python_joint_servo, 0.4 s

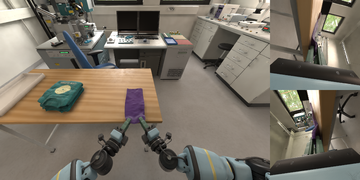R joints 58 37 -86 118 -56 -53 4, 451 -33 25, 88 48 -8, -7 -4 -100, 10. L joints 29 29 -54 118 -55 -32 -17, 446 35 22, 88 -47 -7, 6 -4 100, 11. Torso joints 408. Base. Head 0 45. Camera 194 0 517, 71 0 -70, 0 -100 0
right.servo_j([1.006, 0.651, -1.502, 2.056, -0.969, -0.930, 0.077])
right.gripper.move(0.010)
left.servo_j([0.509, 0.504, -0.942, 2.061, -0.952, -0.563, -0.304])
left.gripper.move(0.011)
torso.move(0.408)
base.move(0.000, 0.000, 0.000)
head.move(0.001, 0.782)

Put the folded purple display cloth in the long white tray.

right.servo_j([1.004, 0.650, -1.502, 2.053, -0.972, -0.928, 0.080])
right.gripper.move(0.005)
left.servo_j([0.509, 0.504, -0.942, 2.060, -0.953, -0.563, -0.304])
left.gripper.move(0.005)
